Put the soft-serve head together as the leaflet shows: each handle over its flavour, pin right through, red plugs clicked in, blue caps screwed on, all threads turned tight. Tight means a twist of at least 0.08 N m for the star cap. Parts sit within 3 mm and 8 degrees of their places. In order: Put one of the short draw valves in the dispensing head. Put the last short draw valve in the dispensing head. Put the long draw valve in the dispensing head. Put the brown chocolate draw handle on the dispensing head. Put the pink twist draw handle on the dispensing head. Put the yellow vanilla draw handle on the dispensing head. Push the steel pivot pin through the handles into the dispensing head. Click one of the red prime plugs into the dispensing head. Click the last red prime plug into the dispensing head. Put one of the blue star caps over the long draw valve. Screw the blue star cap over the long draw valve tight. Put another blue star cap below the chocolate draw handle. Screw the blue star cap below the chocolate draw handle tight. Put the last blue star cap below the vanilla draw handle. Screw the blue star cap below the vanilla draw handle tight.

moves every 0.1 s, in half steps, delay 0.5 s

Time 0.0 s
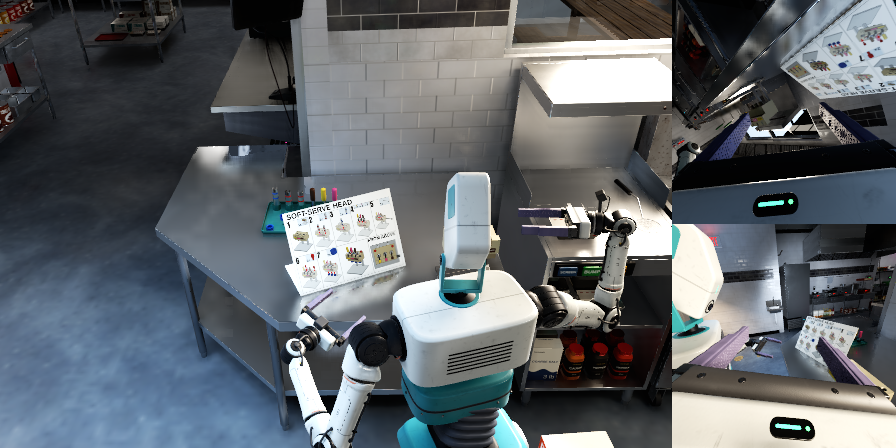C534 R623739596402507519520523595128e686809571 L498820603560507580426467559128e486837483

hold
L491494492500496500500
L479484482500490500500
L462472468500484500500
L445460455500478500500
L436452445500472500500
L432450440502470499500
L429448439502470499500
L428448440500470500500
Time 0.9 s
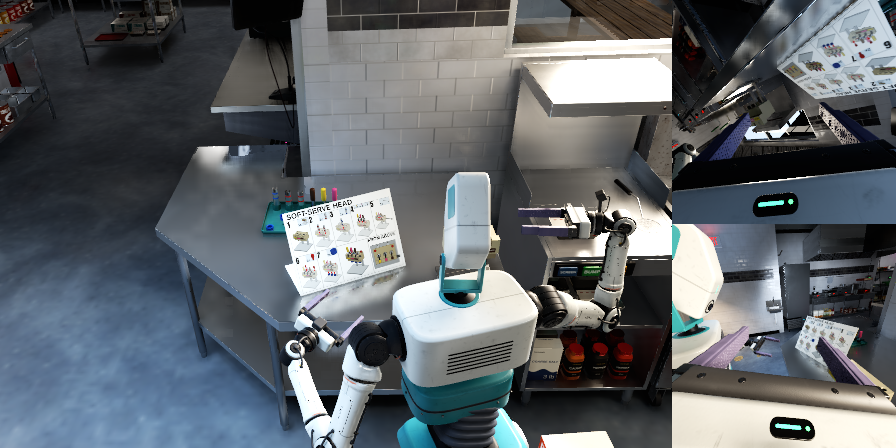C534 R623739596402507519520523595128e686809571 L495818600556507583423467555128e487836480

L428448440500468500500
L427446438502468499500
L427446438502470499500
L427448438502470499500
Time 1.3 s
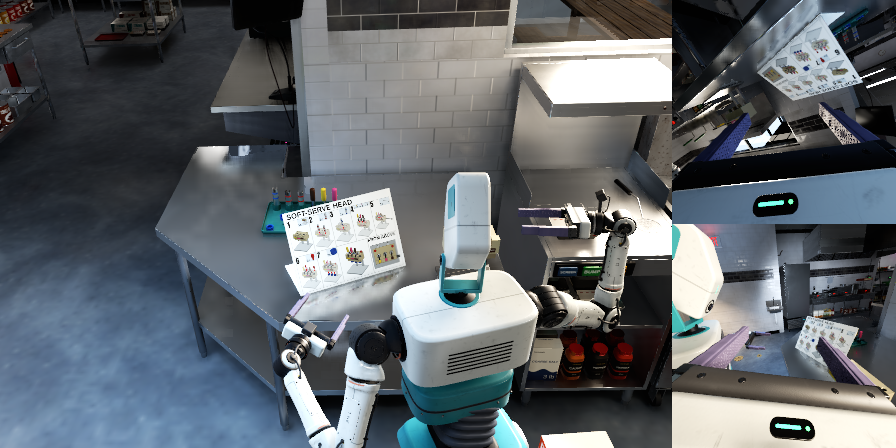C534 R623739596402507519520523595128e686809571 L481807587537507593413467537128e493832468

L426448436502468499500
L426448436502468499500
L428448435502470499500
L426448434502468499500
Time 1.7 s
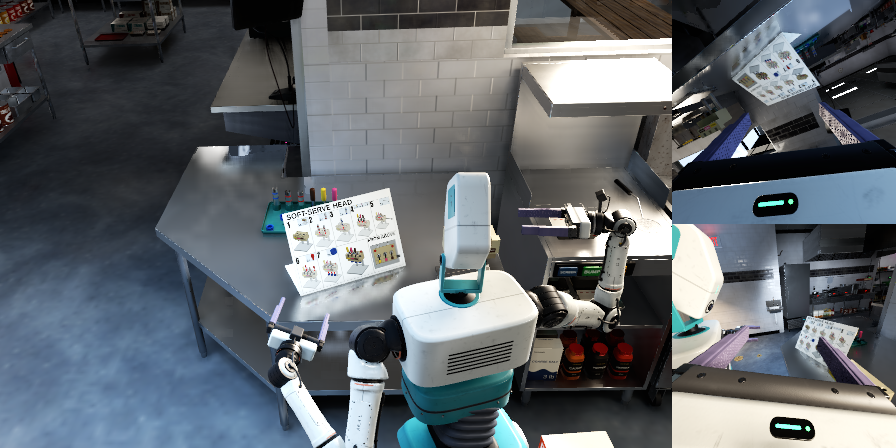C534 R623739596402507519520523595128e686809571 L465796573514508599407467515128e500827459

L426448434502468499500
L429448433503468501500
L432448428503468501500e498484488
L435452423500468500500e496490493
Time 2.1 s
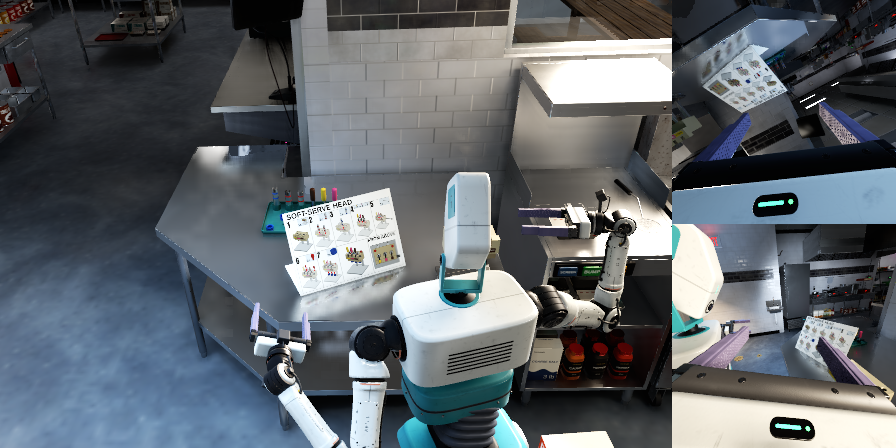C534 R623739596402507519520523595128e686809571 L449784558490508599406467493128e504822453

L440456419500466500500e494500500
L446458412502464499500e500500500
L454462406503464501500
L464468398501464502500
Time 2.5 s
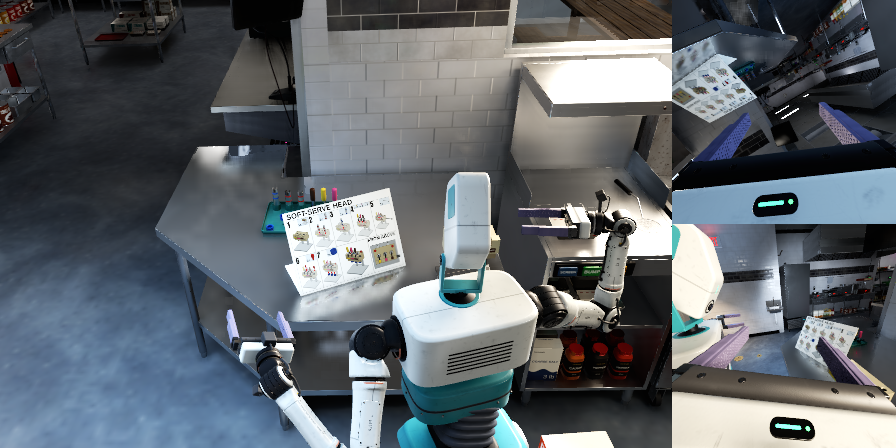C534 R623739596402507519520523595128e686809571 L433773543466507594410467471128e504817448

L476476396500466500500
L490484398500468500500
L500492416500472500500
L503496440500480500500
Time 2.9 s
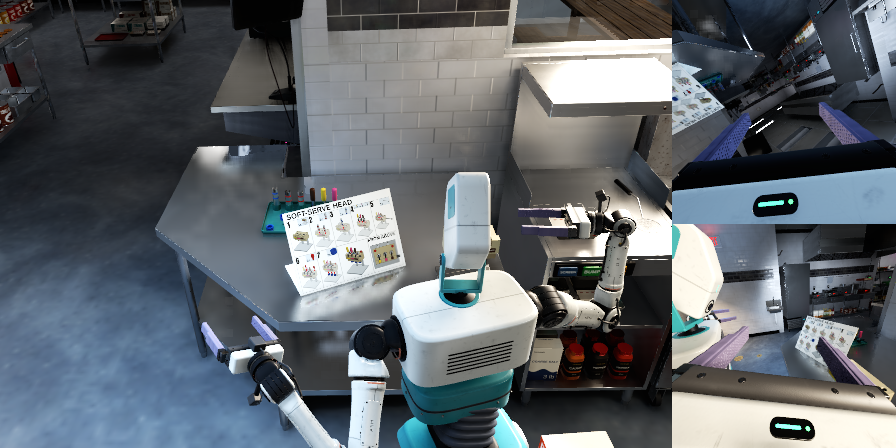C534 R623739596402507519520523595128e686809571 L421763523443507582421468448128e503815447

L502498468500490500500
L500500487
hold
hold
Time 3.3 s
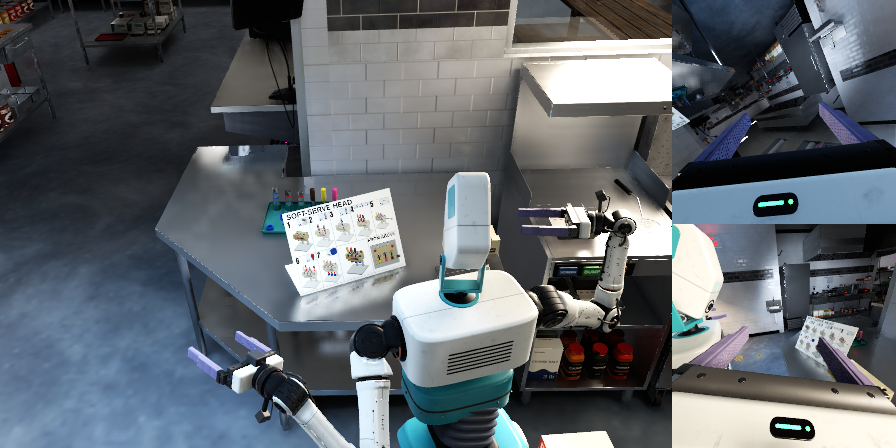C534 R623739596402507519520523595128e686809571 L417758501424507565436467430128e512812444

hold
B500500498
B501500493
B502500487
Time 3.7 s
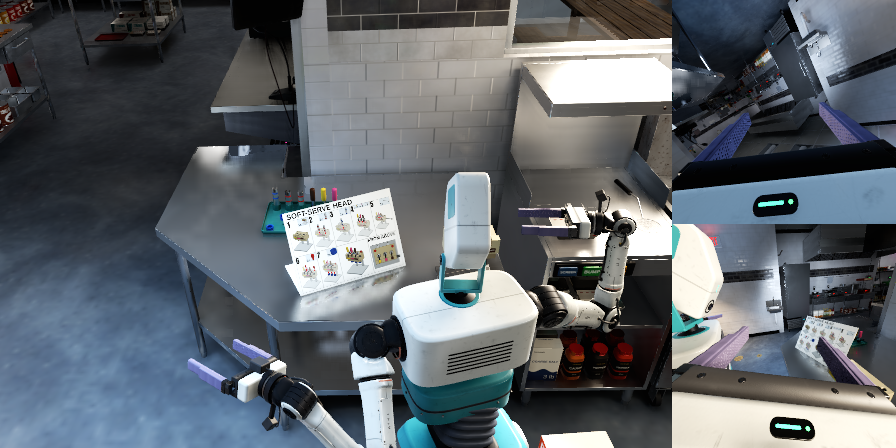C534 R623739596402507519520523595128e686809571 L418758494420507560441467426128e517812445

B503500480
L501500502 B504500473
L501500502 B504500467
R502500499 B505500461
B506500455
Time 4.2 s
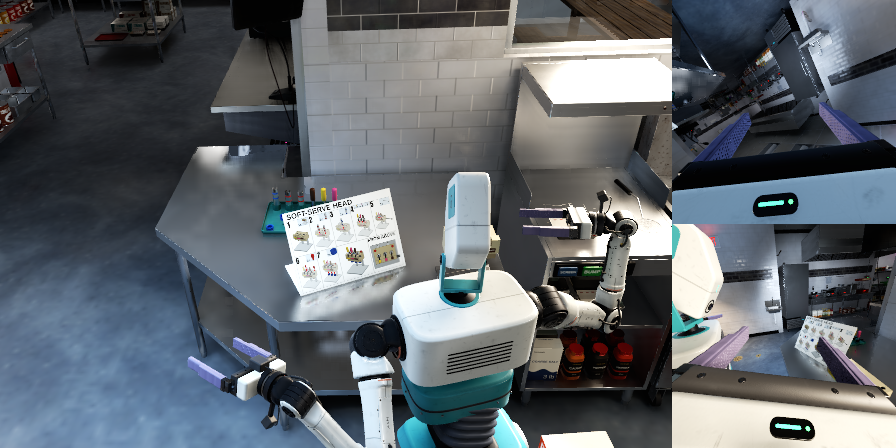C534 R624739595402507521522522595128e687809570 L418758497421507561440467427128e516812445

L501500502 B507499450
B508499445
B508500439
B508500435
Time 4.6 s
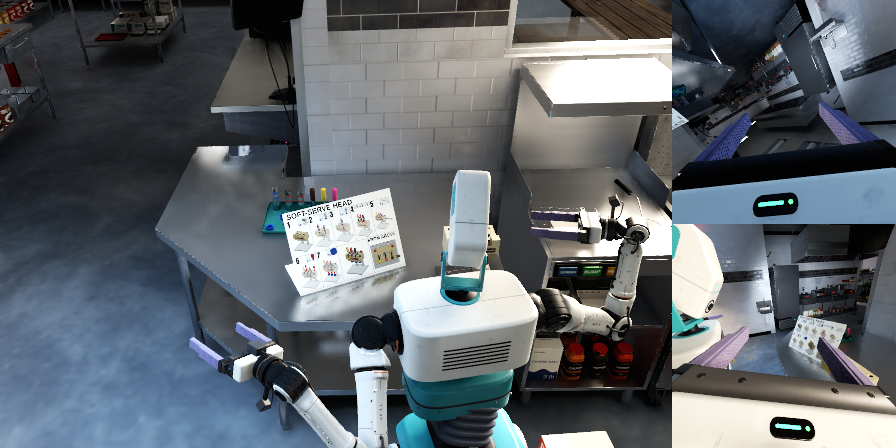C534 R631739592405507529530523593128e691809563 L417758513427507568434467432128e511812451

B509499431
L500500500 B510499428
B510499425
B510499423
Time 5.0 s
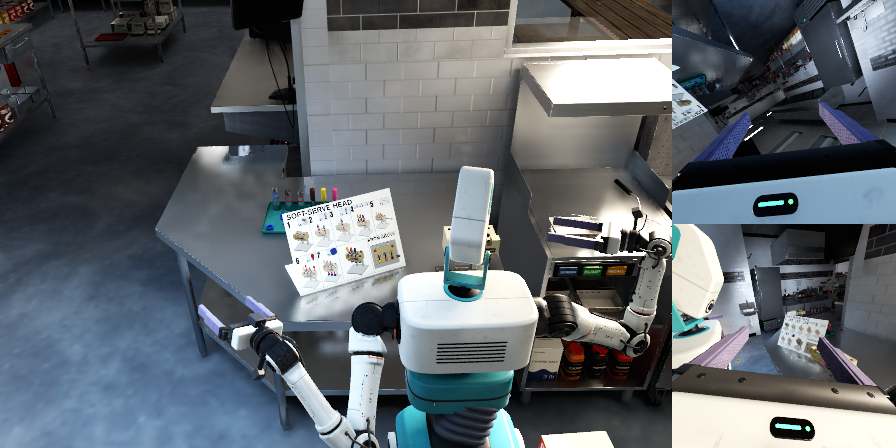C534 R643739585411507544545523587128e697809547 L419758542439507579424467444128e502812465

R499500498 L500500500 B511500420
B511500419
B511499418
B511499418
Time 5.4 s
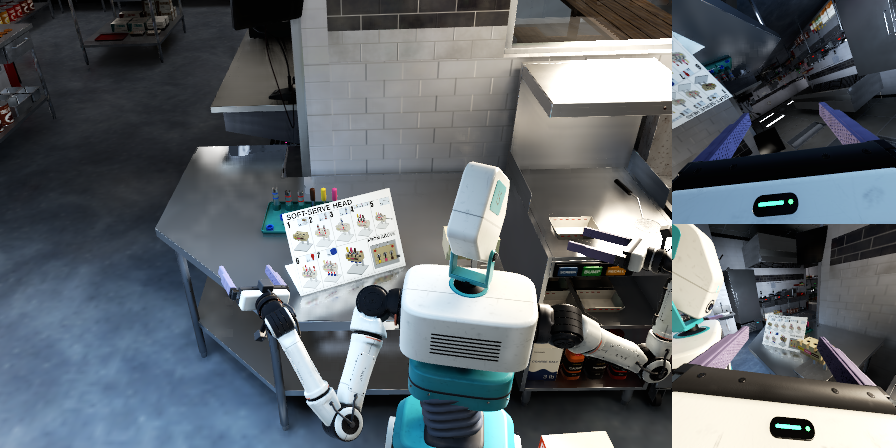C534 R657739572422507563563523575128e701809524 L428758579458507590413467462128e493812485

B511499418
B511499418
B511499419
B511499422
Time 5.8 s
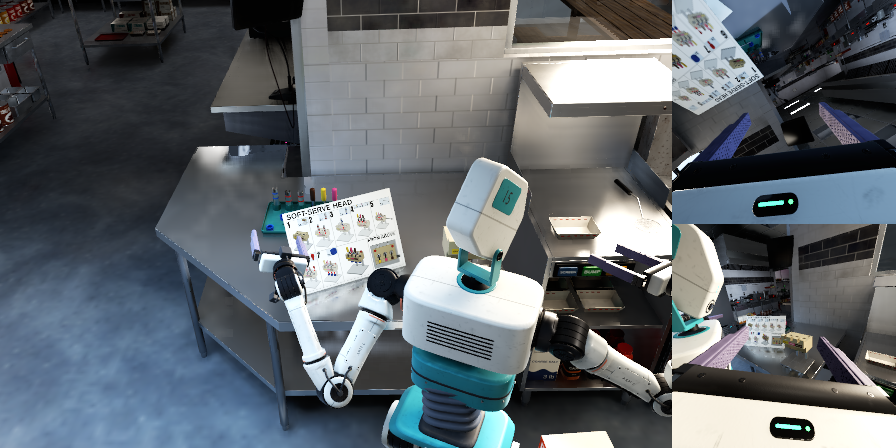C534 R667739557438507578577523559128e699809497 L445758613478507597407467482128e488812510

B510499424
B510500427
B509500430
B509499434
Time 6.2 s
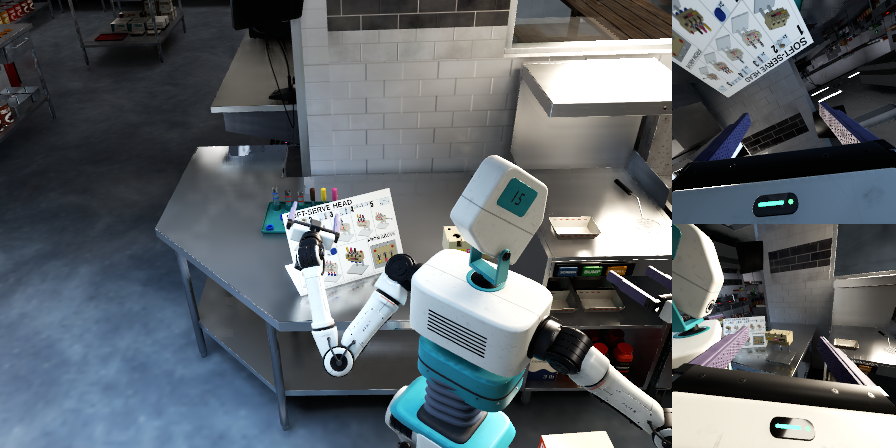C534 R676739534463507593591523535128e691809470 L479758651507507600406467509128e490812536

B508499438
L499498498 B508500443
B507500448
B506500453
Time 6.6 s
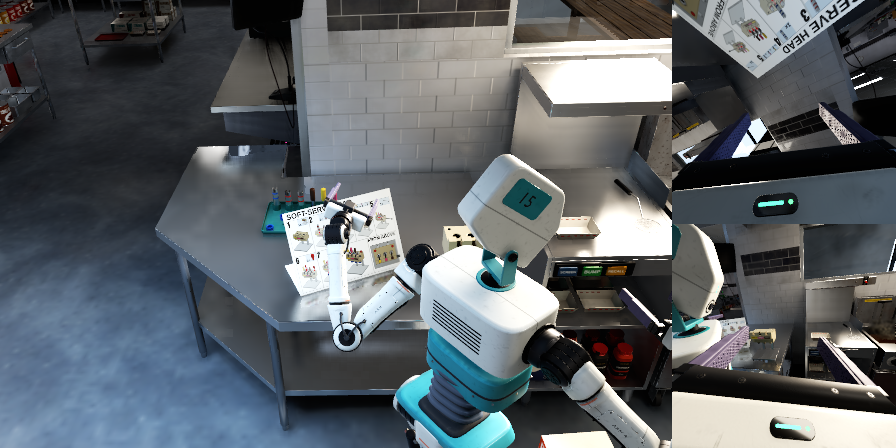C534 R677739514485507599597523513128e677809448 L513758673530507595410467530128e498812560

L499500498 B505500459
R500500500 B505500465
R501500502 B504500471
B503500477
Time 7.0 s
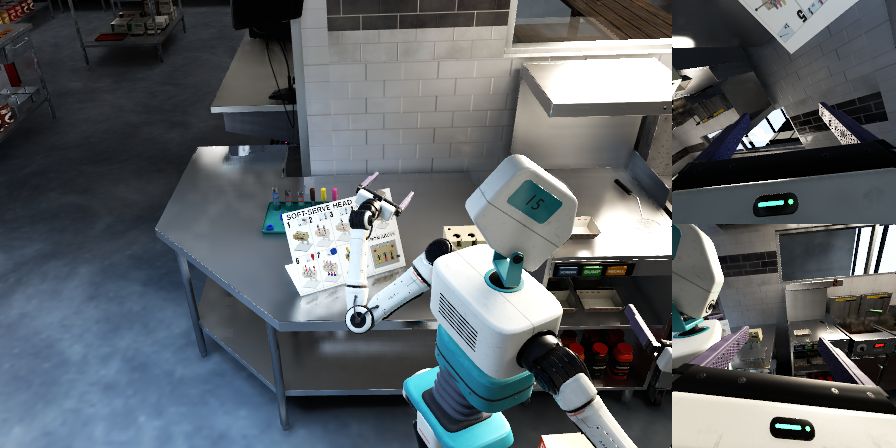C534 R675739498504507600597523495128e663809433 L544758685547507588418467546128e508812577

L498500501 B502500484
R501500502 L496500499 B501500491
R501500502
B497500498
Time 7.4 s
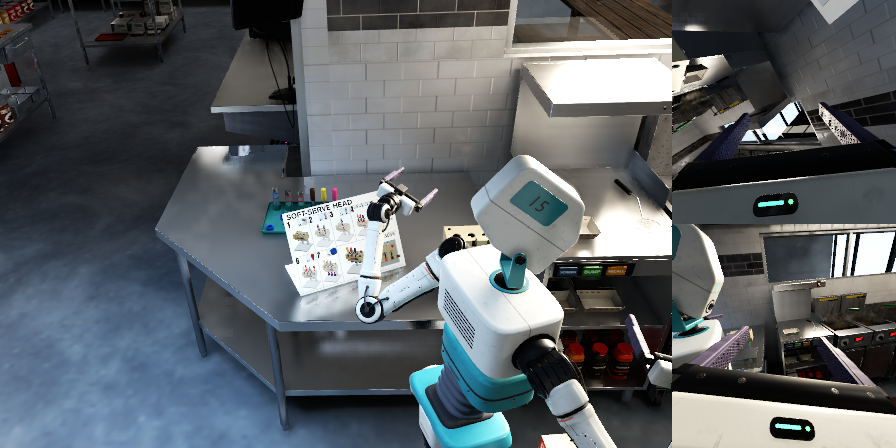C534 R673739488516507598596523483128e651809425 L565758689557507582424467556128e517812588

B491500495
B485500491
B479500488
B474500485
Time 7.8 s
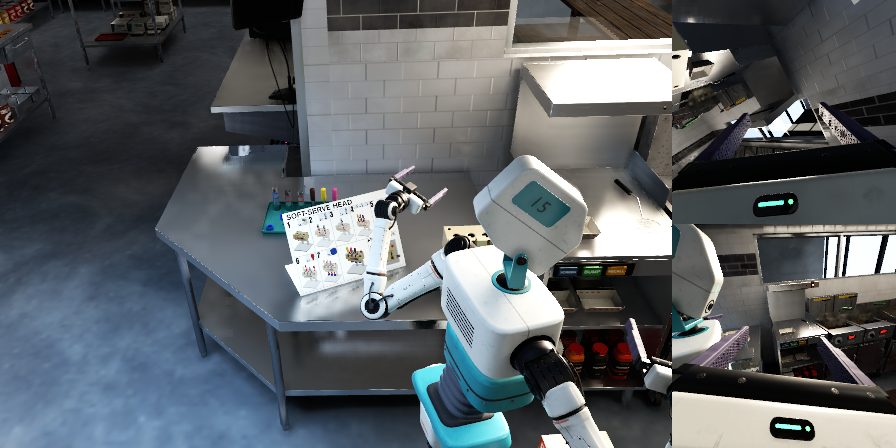C534 R672739485520507598595523479128e646809422 L572758690561507579426467559128e521812592

B469500482
B464501479
L500500500 B460501477
B455501474
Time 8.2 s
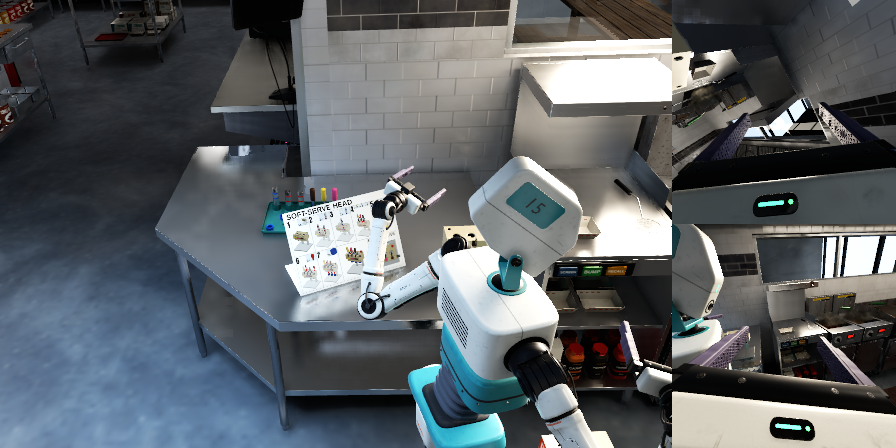C534 R666739482522507597595523477128e641809420 L570758689562507578428467561128e518812592

B451501472
R497500499 B447502469
B443502467
B440502465
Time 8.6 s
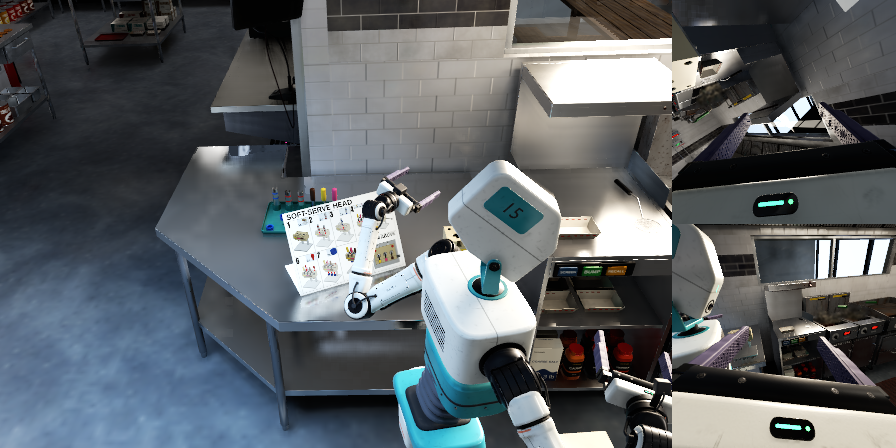C534 R648739474528507596593523471128e621809414 L565758687567507574431467565128e508812592

B437502464
L500500500 B434502462
B432502461
B431503460
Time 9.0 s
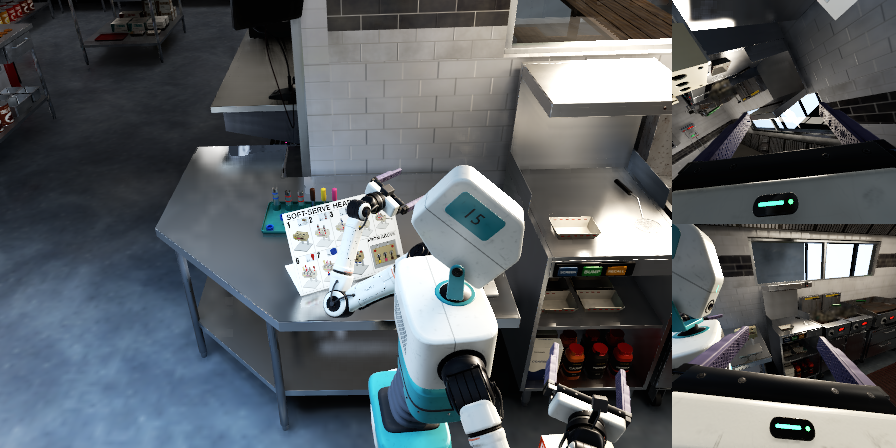C534 R620739464536507593590523463128e590809407 L557758684573507568438467571128e492812595

L500500500 B429503459
B428503458
B428503458
B428503458
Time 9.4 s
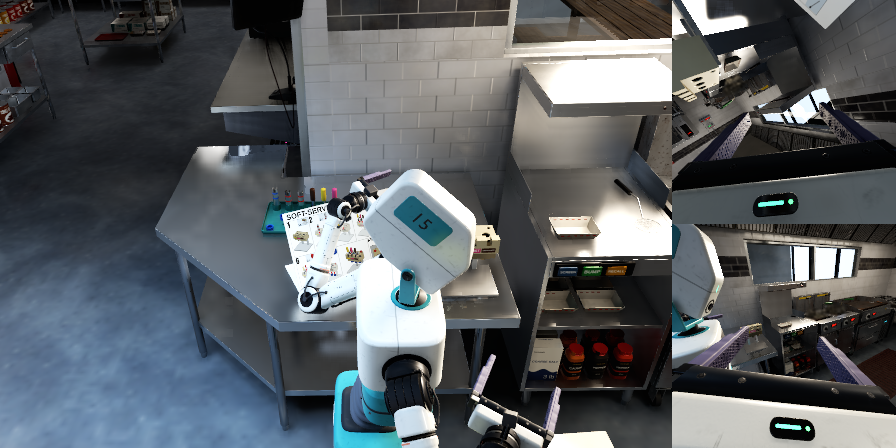C534 R589739457545507589586523454128e547809403 L548758682580507560445467577128e472812600

B429502459
B430502459
R500500500 B431503460
B432503461
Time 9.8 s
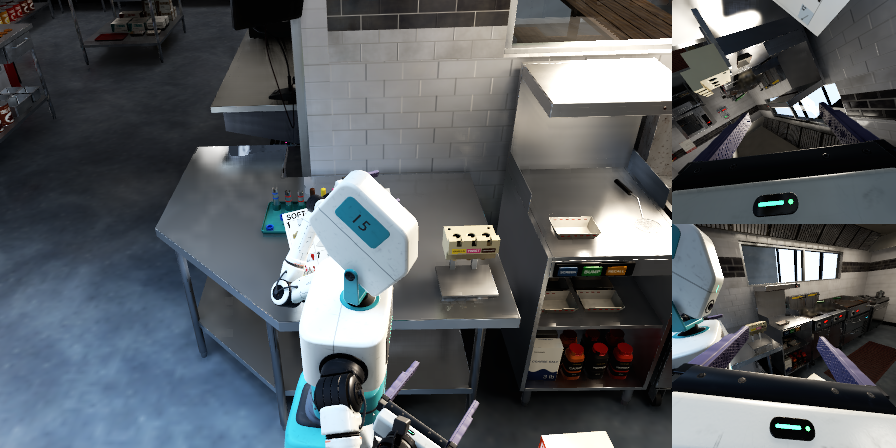C534 R542739451558507581579523442128e500809403 L534758680587507548456467584128e450812609

B434502462
B437502464
B440502465
B444502467
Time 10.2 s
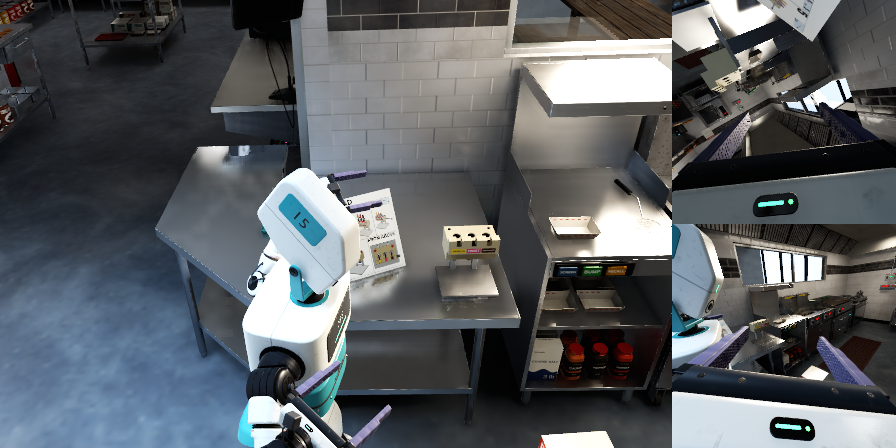C534 R500739452568507573570523433128e452809410 L522758679593507536468467589128e429812620

B447501469
R502500499 B451501472
B455501474
B460501477
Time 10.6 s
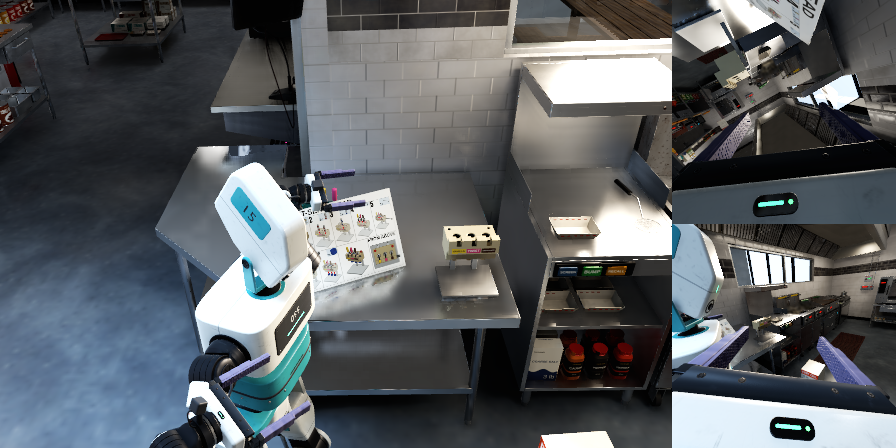C534 R463739457576507565562523425128e409809422 L510758681596507525478467592128e411812633

B465501480
B470500482
L500500500 B475500485
R502500499 B480500489
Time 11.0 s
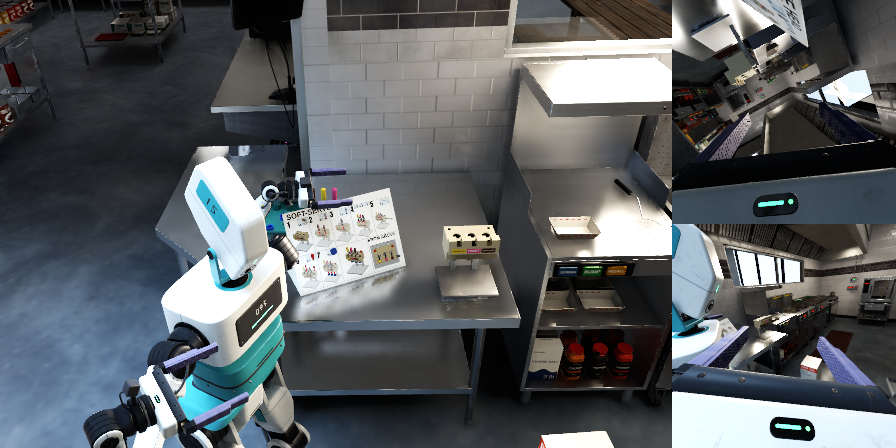C534 R436739464581507558556522420128e375809435 L502758683598507517486467593128e398812645

B485500492
B491500495
hold
B500500505
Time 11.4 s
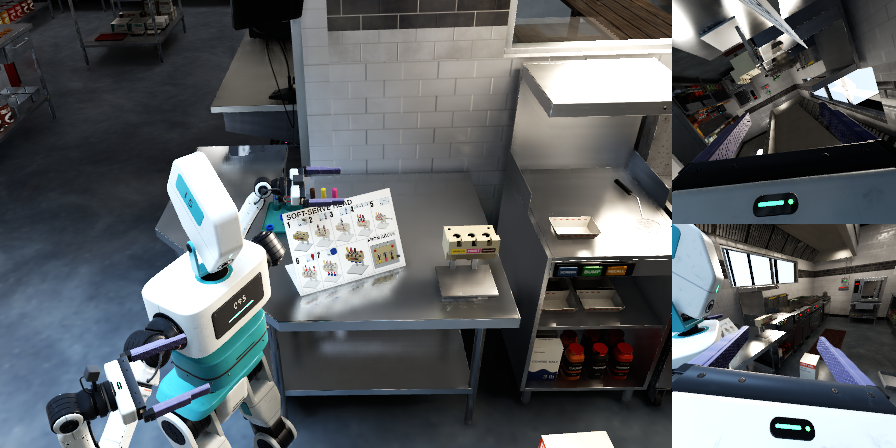C534 R415739471585507552550522416128e354809445 L496758685599507510493467594128e390812653

B500500515
B500500525
R501500502 L499500503 B500500535
L499500503 B500500545
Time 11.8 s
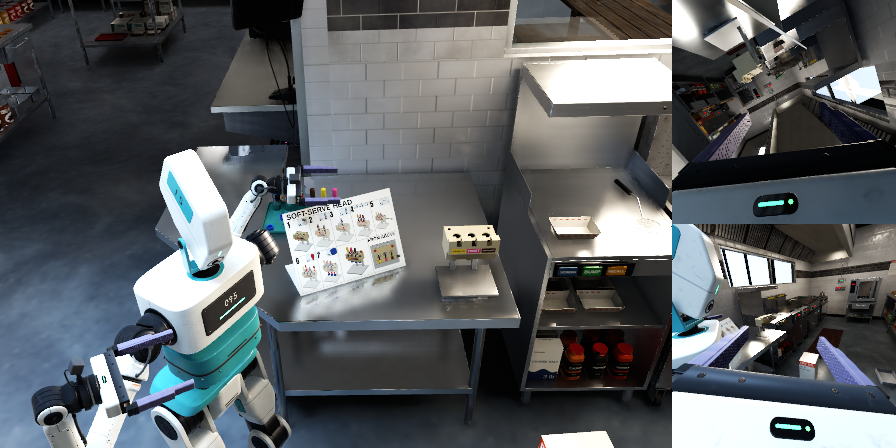C534 R408739474586507551548522415128e344808450 L493758686599507508495467594128e386812657

B500500553
R500500500 B500500560
B499500566
L500500500 B499500571
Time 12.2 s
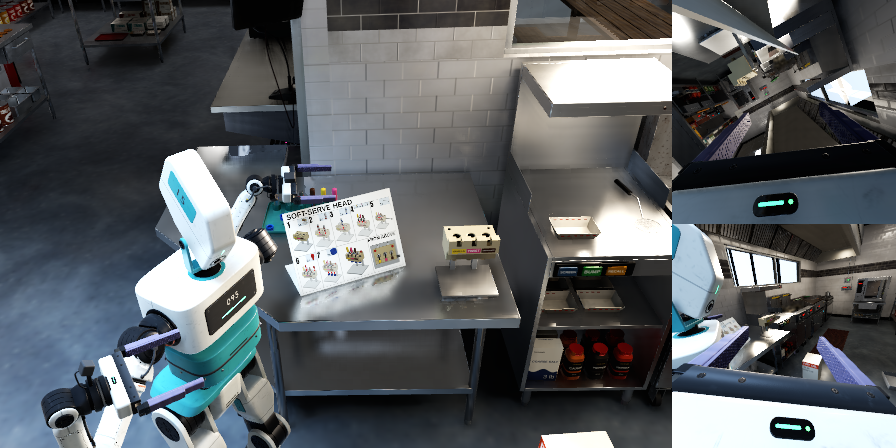C534 R414739475583507555553522418128e350808448 L487758691599507514489467594128e383812657

L498500501 B500500575
L498500501500498500500 B501500577
R503500501 B500500577
B500500576
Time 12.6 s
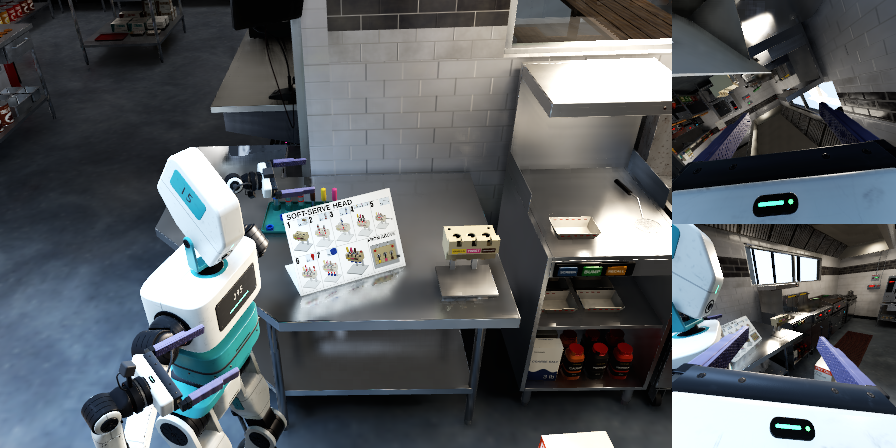C534 R430739481572507569566523428128e370808444 L465758707595507530473467591128e369812655

R498500501 B500500574
B500500570
B500500565
B500500559
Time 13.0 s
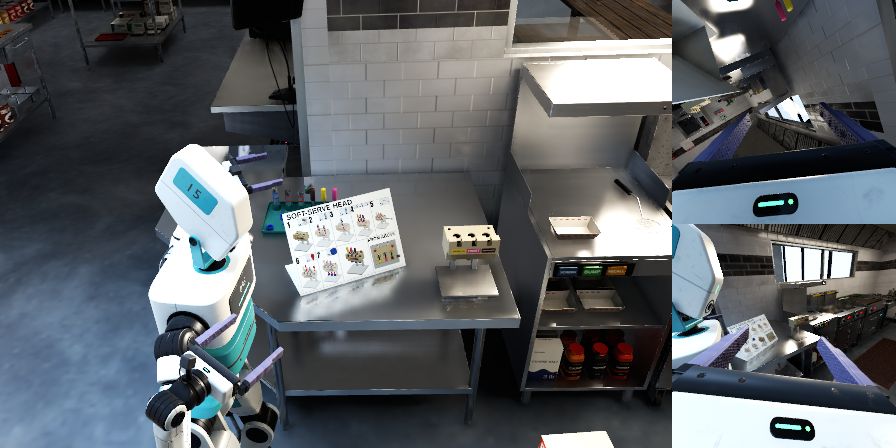C534 R447739491557507582579523443128e399808443 L435758719587507549455467583128e350812648

L503500501 B500500552
B500500543
R499500498 B500500534
B500500524
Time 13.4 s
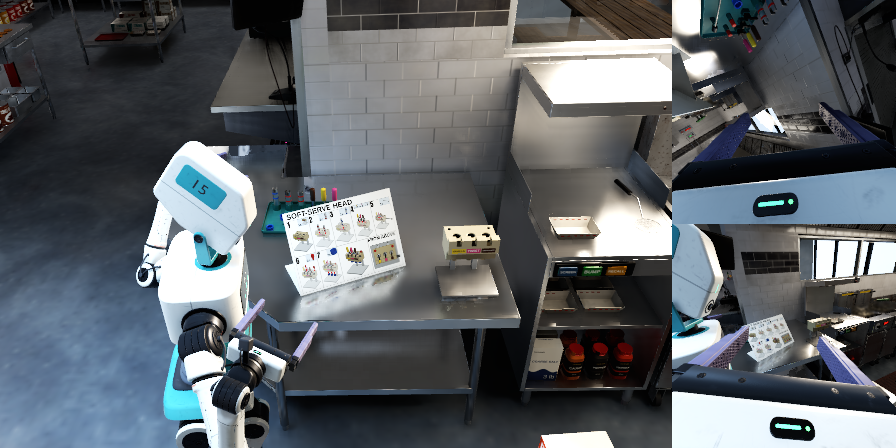C534 R464739506536507593590523463128e428808448 L400758726573507568437467571128e333812637

L502500499 B500500513
R499500498 L502500499500502500500
hold
hold
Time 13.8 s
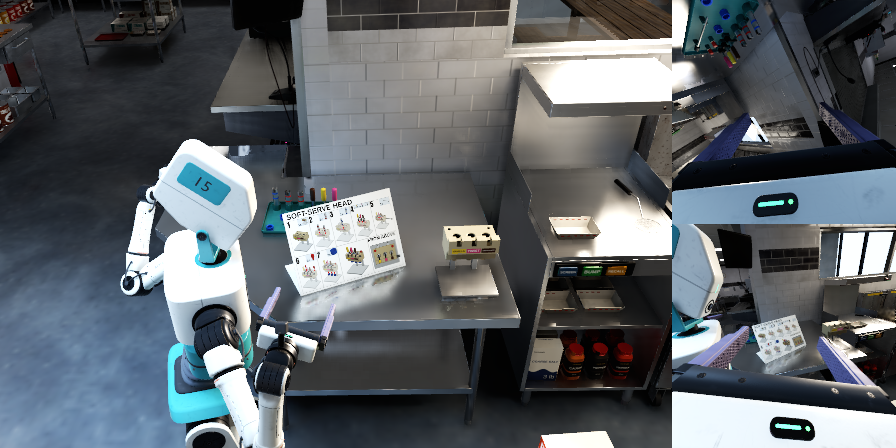C534 R473739520521507598595523478128e447809456 L374758726561507579426467559128e323812627

hold
L512506511497504490484
L523512526493510477460
L536518541488518464460
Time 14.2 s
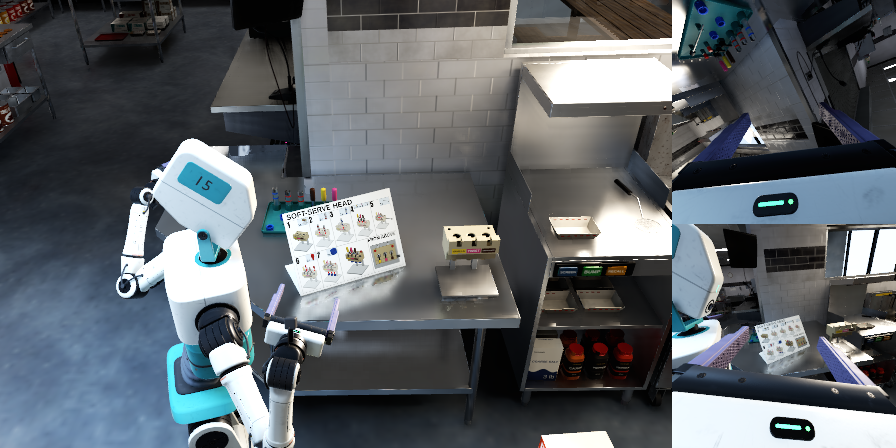C534 R475739523516507598596523483128e452809459 L367758725558507581424467557128e320812624

L548524550485522454460
L556522555486524450460
L560518556483526449460
L567512556483526449460
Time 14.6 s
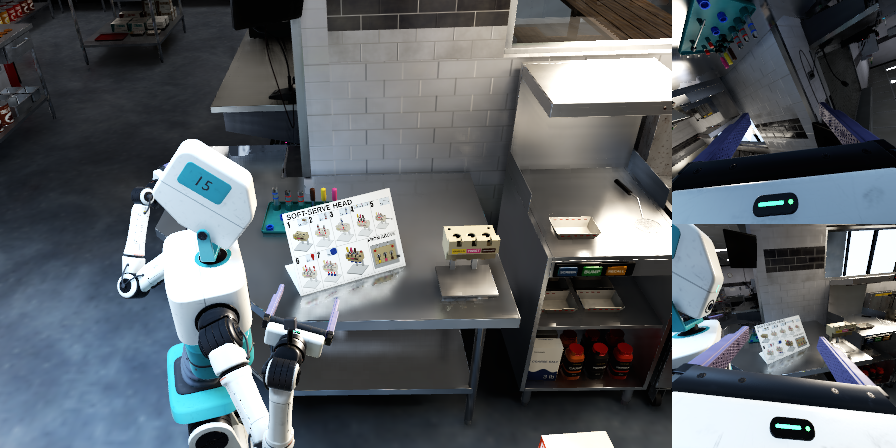C534 R475739523516507598596523483128e452809459 L369758726560505580424472559128e321813625

L575506555483526449460
L583498555481526449460
L588490555479526450473
L589482553480524452500
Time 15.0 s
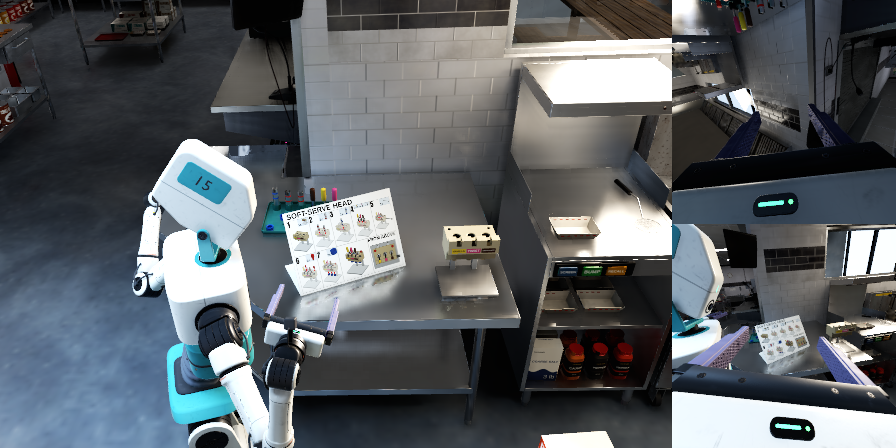C534 R475739523516507598596523483128e452809459 L380763738573489568432505573088e328821636

L588476551479524454500
L586470552477522455500
L584466552477520457500
L584462552476520458500
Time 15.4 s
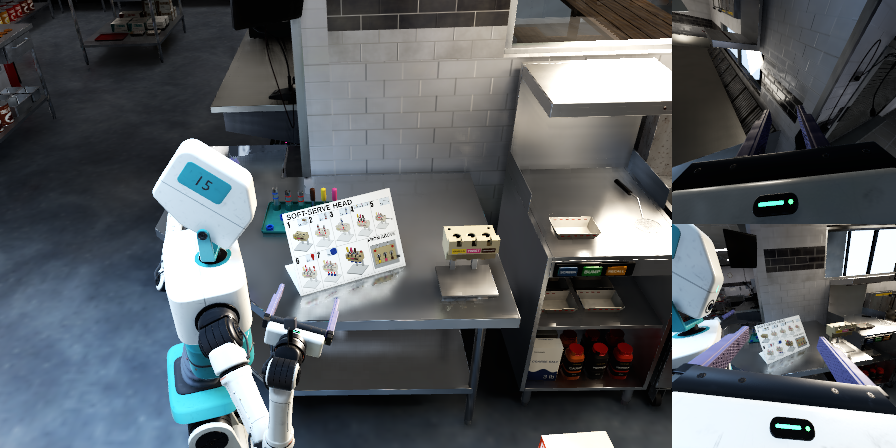C534 R475739523516507598596523483128e452809459 L395764749577469556454535582048e341830651

L583460553472520459500
L578458559468518460500
L574460564464516461500
L571464569460514461500
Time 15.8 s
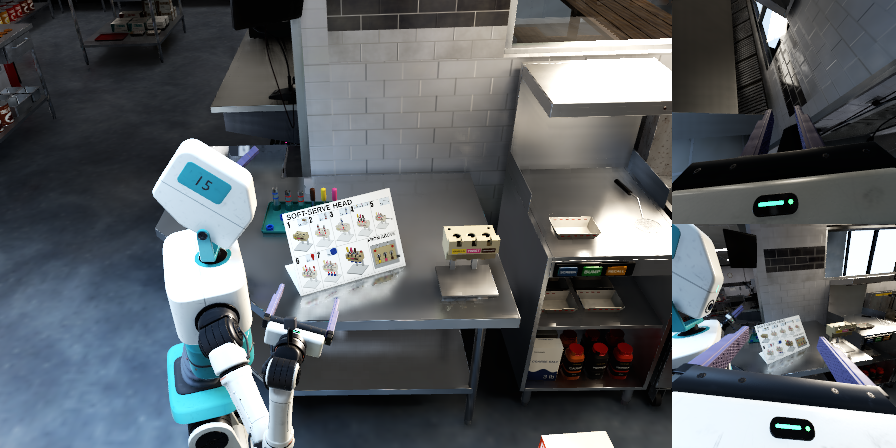C534 R475739523516507598596523483128e452809459 L417758763571448548492561579040e358833666

L566472573456512462500
L559484577451510466500
L549496579447506467500
L538510578446504469500
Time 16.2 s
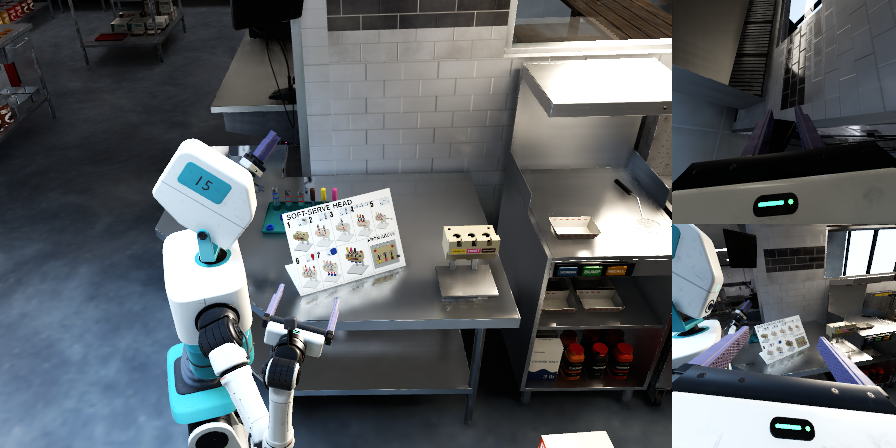C534 R475739523516507598596523483128e452809459 L433750774561438549521572566040e376830678

L531524576444502472500
L523540570441498475500
L516556562440496478500
L509568554441496481500
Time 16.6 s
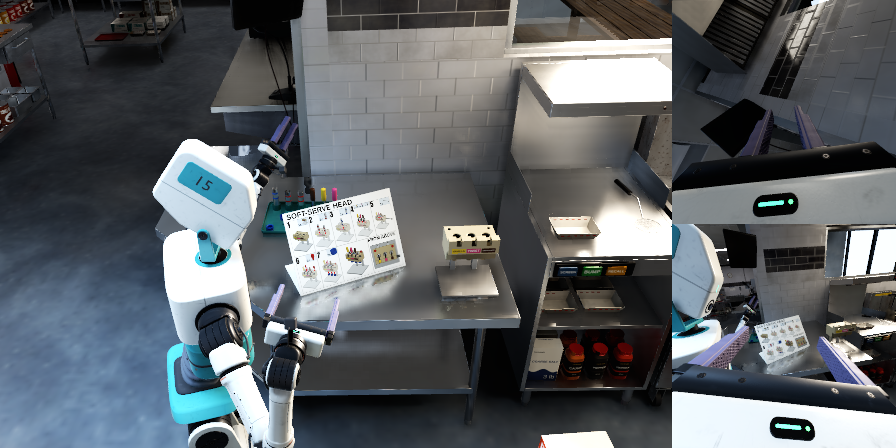C534 R475739523516507598596523483128e452809459 L449743792547441566552579534040e389821688

L504576543440494484500
L499582530440492484500
L499588517441492486500
L496592506439492488500
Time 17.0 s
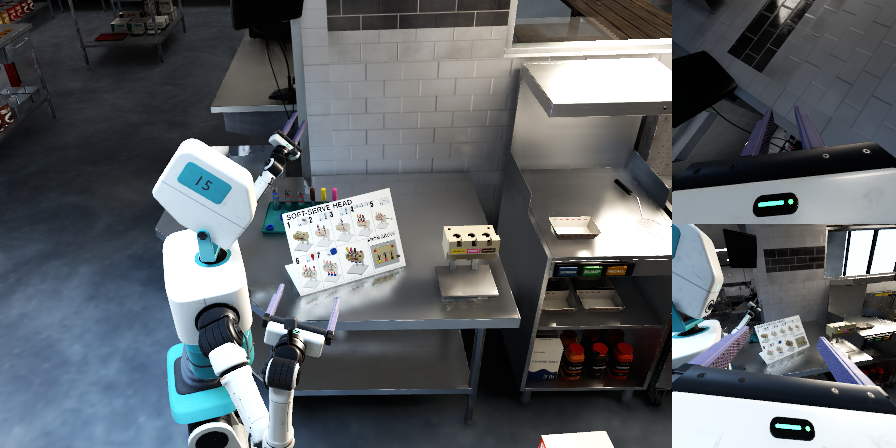C534 R475739523516507598596523483128e452809459 L455749808536464586569572502040e390809697

L493594492439492488500
L490592476440490490500
L488592464439490495500
L486588452440490497500
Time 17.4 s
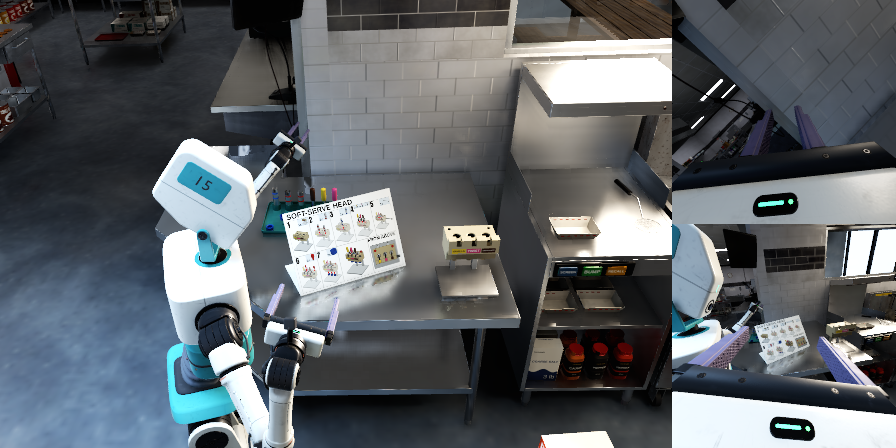C534 R475739523516507598596523483128e452809459 L456766817528500596579556477040e392800702

L484584440438488497500
L482578426439488499500
L481574416439490501500
L481570418444492502500
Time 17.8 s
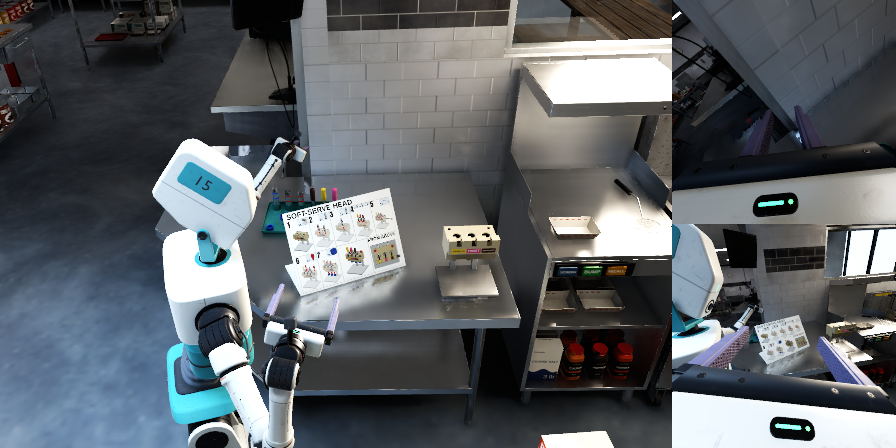C534 R475739523516507598596523483128e452809459 L454784815524536590585537463040e397797702

L485562429450492502500
L492552463467494502500
L499542492485498501500
L503524501
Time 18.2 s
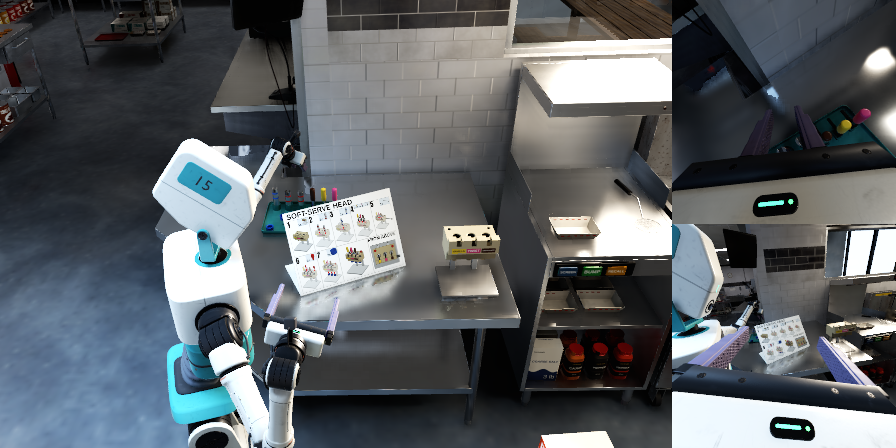C534 R475739523516507598596523483128e452809459 L451802802520572567589515458040e403793703

L501508502
hold
hold
L500514506
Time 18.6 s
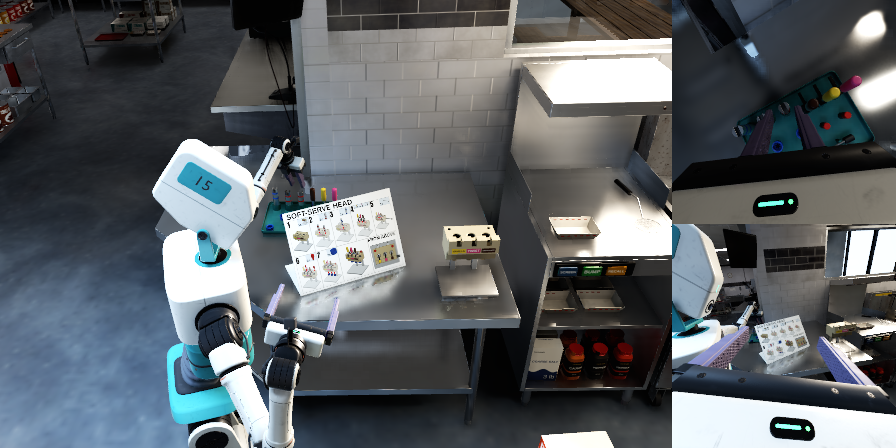C534 R475739523516507598596523483128e452809459 L449817787517591538592500460040e406790703

L501528510
L504538513501500502500
L505540515
L507534515
L506526513
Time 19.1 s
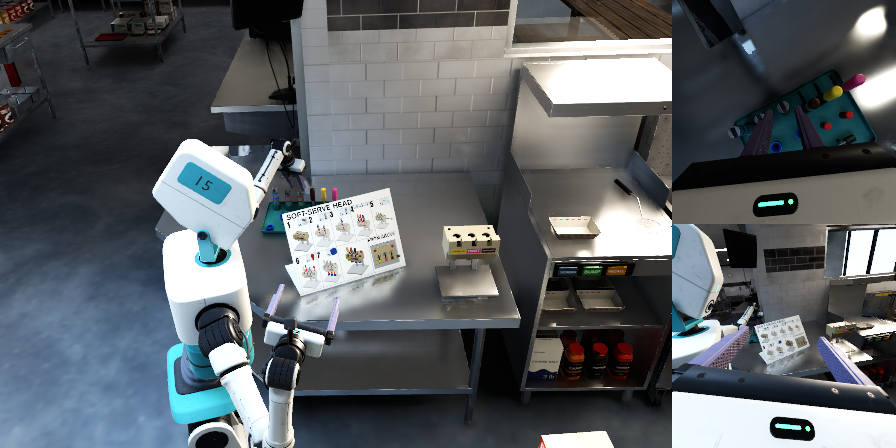C534 R475739523516507598596523483128e452809459 L449819788517591537592500460040e406790703

L502514506
hold
L500500500
L501500502500500500460
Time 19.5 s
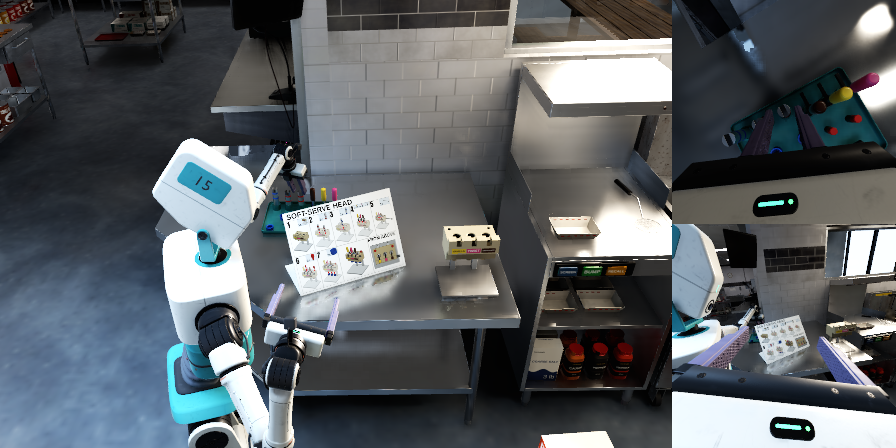C534 R475739523516507598596523483128e452809459 L450827790516591537592500460040e407791702

hold
hold
hold
hold
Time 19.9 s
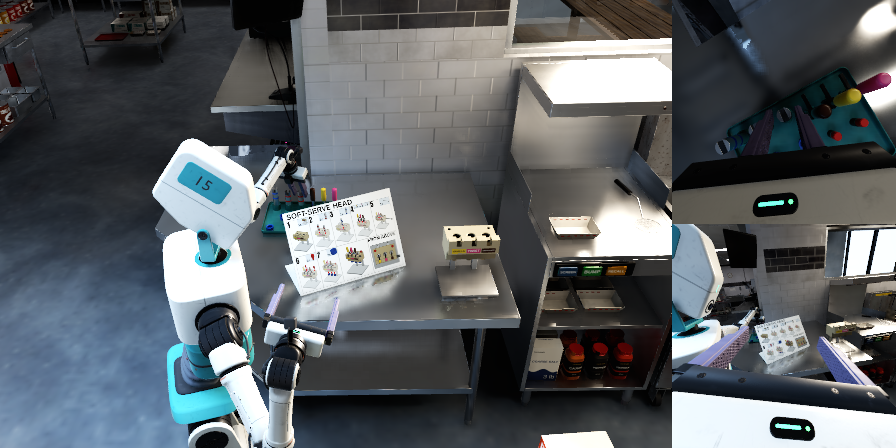C534 R475739523516507598596523483128e452809459 L450831792516591537592501460040e408790702

hold
hold
hold
L500482500
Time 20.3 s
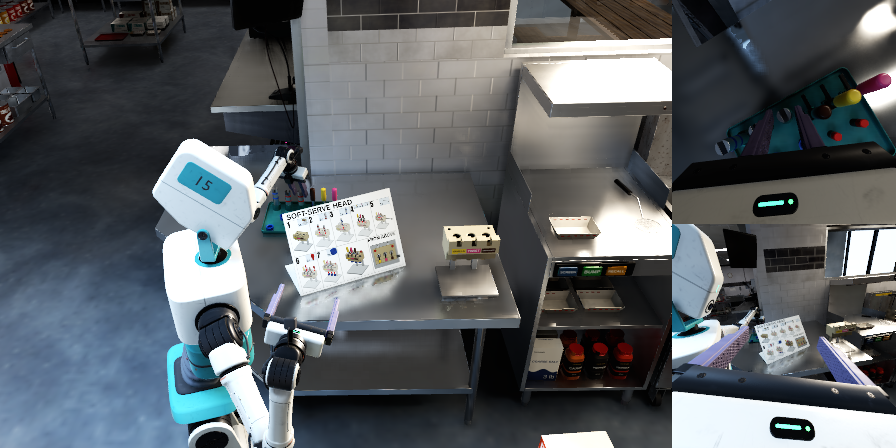C534 R475739523516507598596523483128e452809459 L451831792516591537592500460040e408790702

L500462500
L500442500
L499434498
L502430493
L504428486500504500500
